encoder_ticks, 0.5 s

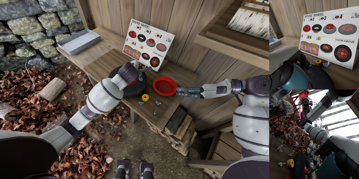R joints 5 31 19 123 -78 92 80, 450 -259 1051, 52 51 -69, -43 85 30, 119, tips 21 -14 152, 30 130 154, 6 130 155. L joints 29 21 -38 121 -1 -85 70, 621 16 969, 23 -30 -92, -93 -34 -13, 47, tips 22 -13 154, 22 -108 156, 9 -54 92. Torso joints 560. Base. Head 5 56. Camera 110 6 1528, 56 5 -83, 9 -100 0
2100,2398,2262,3449,1163,3091,2960,119,21,-14,152,30,130,154,6,130,155,2380,2286,1613,3423,2036,1083,2839,47,22,-13,154,22,-108,156,9,-54,92,560,0,0,2048,2104,2687

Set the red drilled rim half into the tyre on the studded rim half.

2101,2399,2262,3449,1164,3091,2960,119,21,-14,152,30,130,154,6,130,155,2491,2302,1517,3369,2225,1162,2601,59,21,-4,153,22,-113,155,9,-54,93,560,0,0,2048,2102,2686
